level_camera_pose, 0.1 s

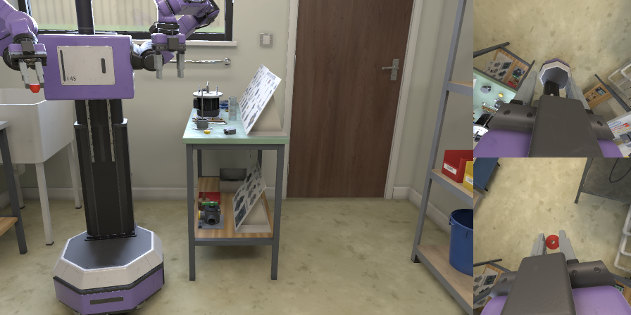R -594 154 1137, 35 76 -55, -85 1 -53, 28. L -209 134 1230, 0 100 1, -87 0 -50, 60. Base. Camera 1248, 1 32 95, 100 -2 0
R352539534535576445415501447028 L448534558500600501413500450060 B500500500

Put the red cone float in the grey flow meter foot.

R351538536535575444415500447018 L448533559500600500413500450060 B454500509
